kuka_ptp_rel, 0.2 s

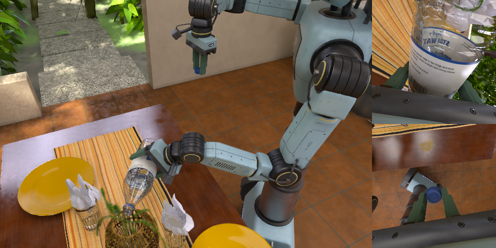R joints 94 4 -81 87 -86 99 -144, 407 58 386, 1 1 -100, 73 -68 0, 30. L joints 7 3 18 108 -164 65 70, 520 353 169, 79 0 -61, 61 -5 79, 83. Torso joints 373. Camera 232 898 853, 20 -74 -64, -97 -26 0

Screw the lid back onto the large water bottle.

R: GRIP(24.2)
L: GRIP(80.6)
